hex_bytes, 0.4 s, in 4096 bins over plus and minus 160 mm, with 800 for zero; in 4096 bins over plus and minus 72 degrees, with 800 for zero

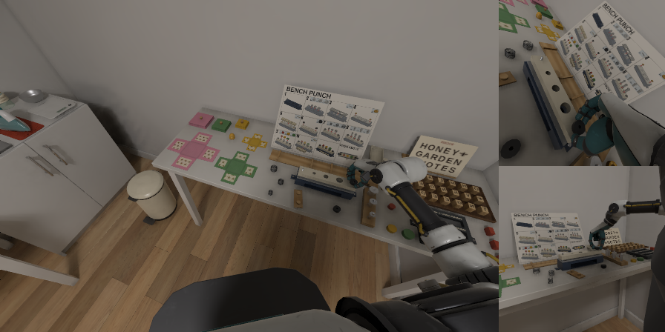R 412 635 447, 0 100 0, -20 0 98, 23, tips 15 26 125, 24 65 125, 6 63 126, -10 40 66, -21 39 60. Base. Camera 1517, 0 77 64, 100 0 0

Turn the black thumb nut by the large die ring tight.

800804804801806B8FED580B8A67DB7F07B97EF8017C57EB8007FF7F2800800800800800800
